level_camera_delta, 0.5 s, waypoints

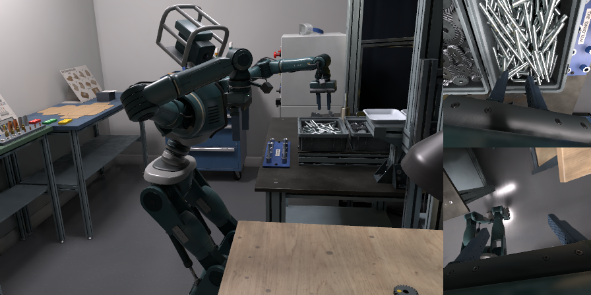R 45 312 1135, 0 100 0, -27 0 -96, 110. L 454 395 1794, 9 99 5, -88 6 47, 32. Base. Camera 1410, -1 30 95, 100 4 0

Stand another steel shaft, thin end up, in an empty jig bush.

R500500500 L474501475484384501500 B500500500
